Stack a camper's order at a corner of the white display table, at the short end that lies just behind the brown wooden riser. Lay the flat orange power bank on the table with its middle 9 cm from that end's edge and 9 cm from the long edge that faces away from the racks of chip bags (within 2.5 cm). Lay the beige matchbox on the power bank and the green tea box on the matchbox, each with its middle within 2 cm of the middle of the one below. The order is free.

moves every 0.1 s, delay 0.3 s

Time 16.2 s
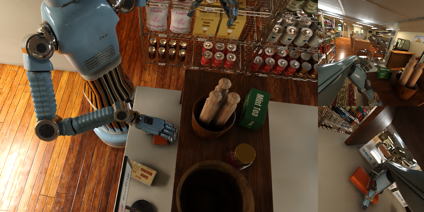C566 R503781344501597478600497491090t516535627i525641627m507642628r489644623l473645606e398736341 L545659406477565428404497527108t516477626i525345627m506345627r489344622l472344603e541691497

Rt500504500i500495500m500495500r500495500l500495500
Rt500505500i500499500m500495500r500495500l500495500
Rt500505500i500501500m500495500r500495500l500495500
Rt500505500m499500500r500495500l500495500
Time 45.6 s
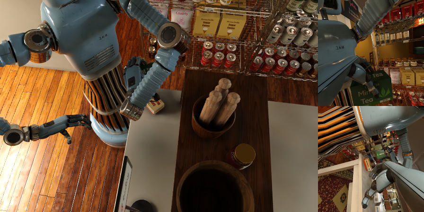C566 R415757337545582464573490567086t516538627i525640627m507641627r489641622l472644607e336664358 L488735398545582536529525407069t517454628i525367628m506369628r489370622l473369606e520672397

L506508494499519500500e454495478
L507508494499518500500e455497480
L508508494500518500500e458498483
L508508494500518500500e463504485
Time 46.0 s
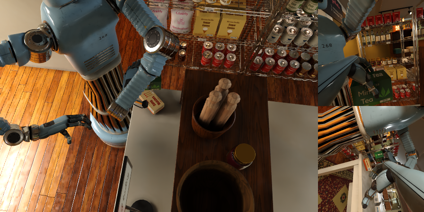C566 R415757337545582464573490567086t516538627i525640627m507641627r489641622l472644607e336664358 L491738394553582521501525403069t517454628i525367628m506369628r489370622l473369606e509669391

L508507494499518500500e462500487
L508506494499518500500e460497488
L507506494500518500500e465502489
L507507494500518500500e471504491
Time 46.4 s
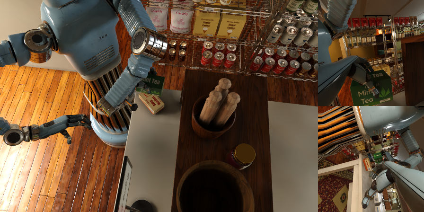C566 R415757337545582464573490567086t516538627i525640627m507641627r489641622l472644607e336665358 L493742391557582506474525407069t517454628i525367628m506369628r489370622l473369606e500665387

L507507494500518500500
L505507494500518500500
L504507495499516499500
L503508496499514499500
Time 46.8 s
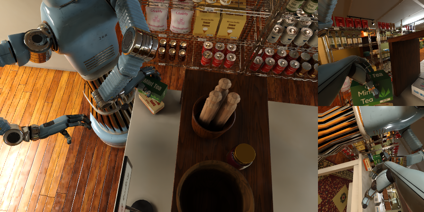C566 R415757337545582464573490567086t516538627i525640627m507641627r489641622l472644607e336665358 L496745386556582487446524420069t517454628i525367628m506369628r489370622l473369606e492662385

L500515498500510500500
L498521501500506500500
L498520502e483525492
L498515501e489524493
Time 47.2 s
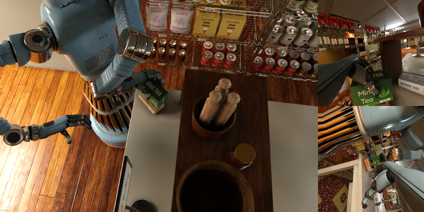C566 R415757337545582464573490567086t516538627i525640627m507641627r489641622l472644607e336665358 L496748384552582475430525433069t517454628i525367628m506369628r489370622l473369606e489663384

L500509501e488516496
Le485510496
hold
hold
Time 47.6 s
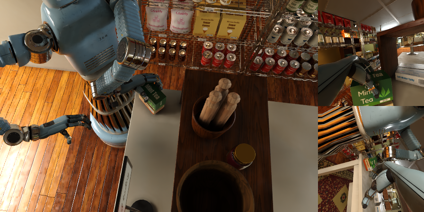C566 R415757337545582464573490567086t516538627i525640627m507641627r489641622l472644607e336665359 L494755384551582473426525437069t517454628i525367628m506369628r489370622l473369606e488672382

hold
hold
L503501501
L504501501
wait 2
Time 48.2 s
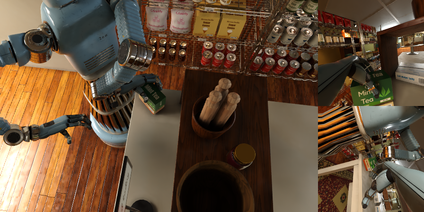C566 R415757337545582464573490567086t516538627i525640627m507641627r489641622l472644607e336665358 L494756384551582473426525437069t517454628i525367628m506369628r489370622l473369606e489673382

hold
Lt500498500i499502500m500501500r500501500
Lt499500500i500500501m500501500r500500501
Lt500502500i500498500m500498500r500498500l500498500
Lt500504500i500496500m500496500r500496500l500495500
Lt500508500i500492500m500491500r500488499l500491501
Lt500508499i500494500r500490500
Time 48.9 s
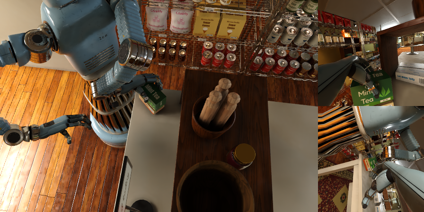C566 R415757337545582464573490567086t516538627i525640627m507641627r489641622l472644607e336665358 L495756384551582473426525437070t517454628i525367628m506369628r489370622l473369606e489672383

Lt500505499i500498499r500494500l500496500
Lt500501499l500496499
L500494503
L497480507e482484499
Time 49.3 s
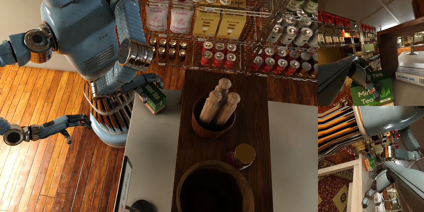C566 R415757337545582464573490567086t516538627i525640627m507641627r489641622l472644607e336665358 L495756384551582473426525437085t516462628i525359628m507361628r489360622l473360607e489672383

L495467509e472469501
L494459509e474463504
L497455506e476459509
L501454503e476457513
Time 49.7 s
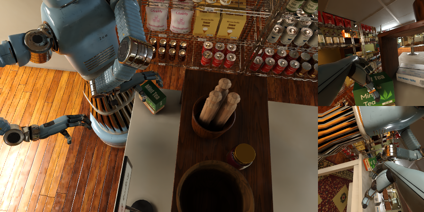C566 R415757337545582464573490567086t516538627i525640627m507641627r489641622l472644607e336665359 L494751386550582473426524437085t517461627i525360627m506360628r489359622l473356606e489668383

L502454501e482462515
L503455500e480464517
L504459500e476466518
L503463500e476472516
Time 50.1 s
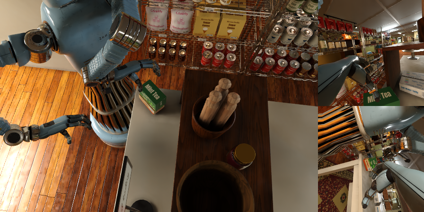C566 R415757337545582464573490567086t516538627i525640627m507641627r489641622l472644607e336665358 L491731388550582472426524437085t517461627i525360627m506359628r489359622l473356606e485647389

L502473500e476482510
L503488500
hold
hold
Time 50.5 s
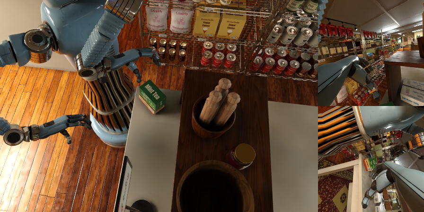C566 R415757337545582464573490567086t516538627i525640627m507641627r489641622l472644607e336665358 L491713389550582473426524437085t517461627i525360627m506359628r489359622l473356606e484630401

hold
hold
hold
hold
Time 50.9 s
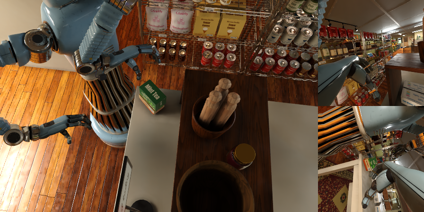C566 R415757337545582464573490567086t516538627i525640627m507641627r489641622l472644607e336665358 L491709389550582473426524437085t517461627i525360627m506359628r489359622l473356606e484627403

hold
hold
hold
hold
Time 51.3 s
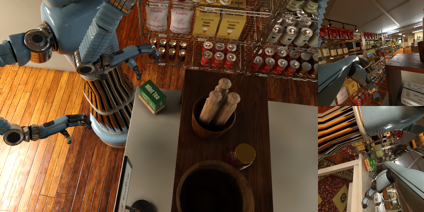C566 R415757337545582464573490567086t516538627i525640627m507641627r489641622l472644607e336665358 L491709389550582473426525437085t517461627i525360627m506359628r489359622l473356606e484627403

hold
hold
hold
